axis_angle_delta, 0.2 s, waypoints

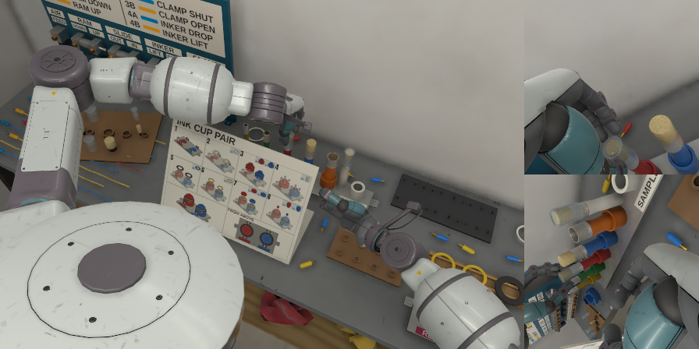R 631 4 190, -2 97 26, 45 24 -86, 11, tips 24 36 133, 26 80 136, 9 55 93. L 773 177 172, 5 2 -100, -98 -21 -5, 33, tips 21 -31 153, 33 -84 155, 9 -85 155. Base. Camera 40 -209 1059, 51 33 -80, 55 -84 1

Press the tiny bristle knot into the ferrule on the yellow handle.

right position: 0.0 0.0 0.0; rotation: -0.28 0.96 0.01 0.2; gripper: 1.1; thumb: 0.0 0.1 0.0; index: 0.0 0.0 0.0; middle: 0.0 0.0 0.0
left position: -0.2 0.3 3.7; rotation: 0.06 0.91 0.41 0.1; gripper: 3.3; thumb: 0.0 0.0 0.0; index: 0.0 0.0 0.0; middle: 0.0 0.0 0.0
base: 0.0 0.0 0.0
